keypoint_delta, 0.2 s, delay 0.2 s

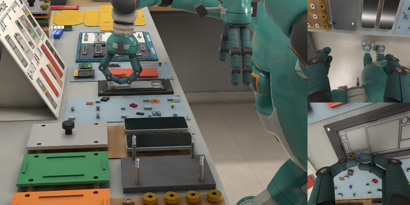R -91 505 1377, -7 100 0, 99 7 -8, 3, tips 0 -12 129, 12 11 132, -12 6 129. L 163 326 1000, 0 100 0, -11 0 99, 126, tips 0 75 145, 12 -74 147, -12 -74 147. Base. Camera 526, 0 38 93, 100 -1 0

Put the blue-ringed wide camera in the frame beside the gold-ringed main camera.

R498512503503499500494499501t500503498i500496498m500500500 L500500500 B500500500
